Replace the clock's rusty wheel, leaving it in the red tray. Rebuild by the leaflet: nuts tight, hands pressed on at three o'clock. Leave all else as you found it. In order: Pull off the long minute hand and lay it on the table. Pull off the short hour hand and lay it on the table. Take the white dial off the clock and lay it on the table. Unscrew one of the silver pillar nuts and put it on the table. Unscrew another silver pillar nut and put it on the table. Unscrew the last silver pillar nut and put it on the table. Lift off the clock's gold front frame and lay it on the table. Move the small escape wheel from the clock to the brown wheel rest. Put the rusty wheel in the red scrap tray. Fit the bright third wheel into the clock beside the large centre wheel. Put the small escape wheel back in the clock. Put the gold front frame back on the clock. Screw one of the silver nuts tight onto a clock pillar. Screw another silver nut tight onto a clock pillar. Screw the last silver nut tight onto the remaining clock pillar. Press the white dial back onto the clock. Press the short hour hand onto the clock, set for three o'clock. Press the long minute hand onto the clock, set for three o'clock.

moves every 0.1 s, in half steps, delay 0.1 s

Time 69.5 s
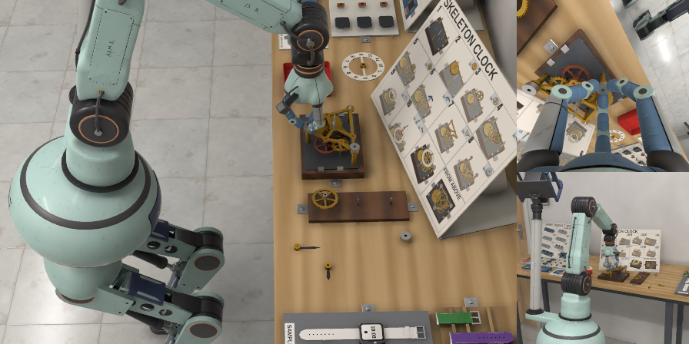C548 R515806556501600500440500580015t500485647i513508646m487508646e438702556

R498500499498434499500t500497500i503501500m497501500
R500500500500486500500t500495500i504502500m496502500
R500500500500546500500
R500500500500594500500t500497500i501501500m498502500
R500500500500612500500i501500501
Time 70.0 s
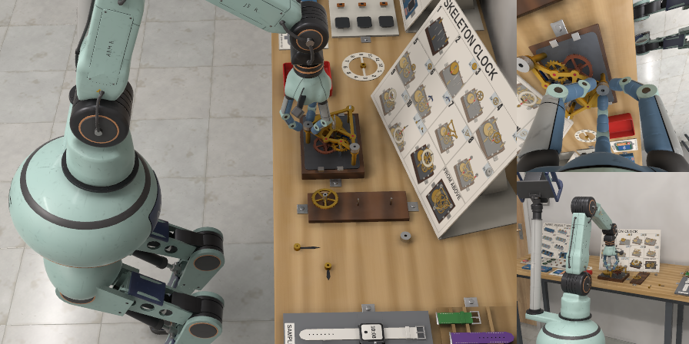C548 R514806556501600499447501585024t500480647i517510646m483510647e438702556

R500500500500616500500
R500500500500618500500i501500500
R500500500500618500500
R500500500500620500500
R502500501500618500500
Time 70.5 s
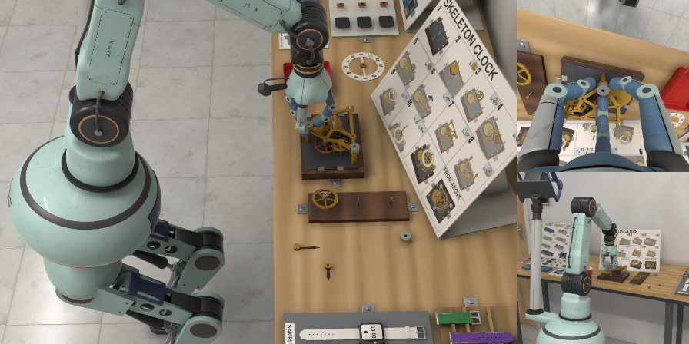C548 R514806556501600499553500585025t500479647i518510646m482511647e438702556

R502500501500616500500
R500500500500618500500
R500500500500616500500
R500500500501616498500
R500500500501618498500
